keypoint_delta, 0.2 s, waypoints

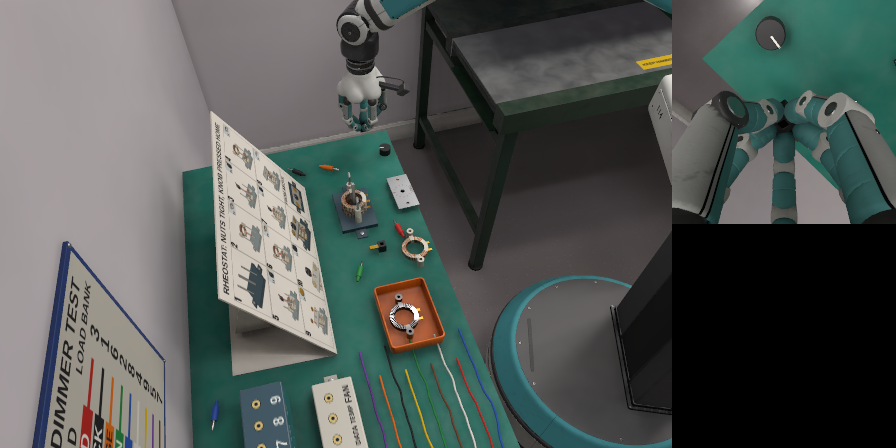R 3 794 926, -1 100 0, -98 -1 -18, 14, tips 0 -14 147, 13 -4 146, 9 12 146, -9 12 146, -13 -4 146. Camera 884, -6 78 62, 100 7 0

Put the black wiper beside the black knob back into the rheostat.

R495471466488500497515500502t500509495i488504493m493490493r507490493l511503494
